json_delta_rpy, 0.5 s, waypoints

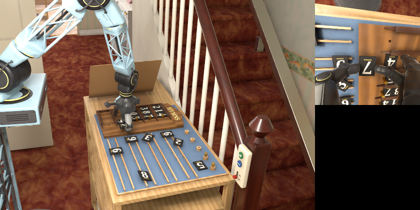R 535 97 57, -1 15 -99, -12 98 15, 36, tips 0 -32 158, 30 99 174, 0 28 160, -30 99 174. Camera 387 -1372 936, 18 87 -46, 98 -19 3

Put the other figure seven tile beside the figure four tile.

{"arm": {"position": {"x": 0.9, "y": 20.0, "z": -5.6}, "rotation": {"roll": 0.8, "pitch": 0.0, "yaw": 0.0}, "grip": 0.14, "thumb": {"thumb_x": 0.0, "thumb_y": 3.9, "thumb_z": -1.8}, "index": {"index_x": 0.0, "index_y": 0.1, "index_z": -0.1}, "middle": {"middle_x": 0.0, "middle_y": -6.7, "middle_z": -2.7}, "ring": {"ring_x": 0.0, "ring_y": 0.1, "ring_z": -0.1}}}
